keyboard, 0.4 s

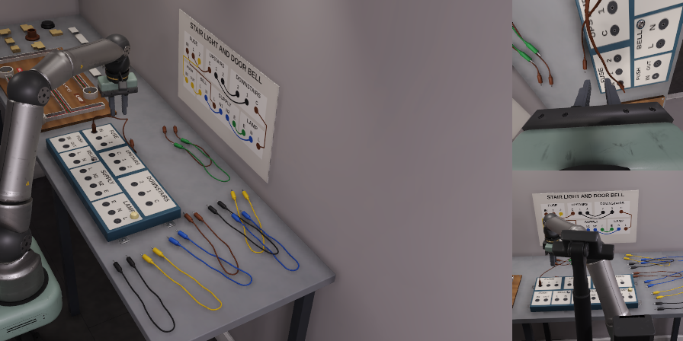R -342 1030 1664, -3 100 5, -90 0 -43, 25. Base. Camera 1168, 5 59 80, 100 -9 0

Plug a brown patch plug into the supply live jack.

> d43 f24 s18 i18 e6 j7
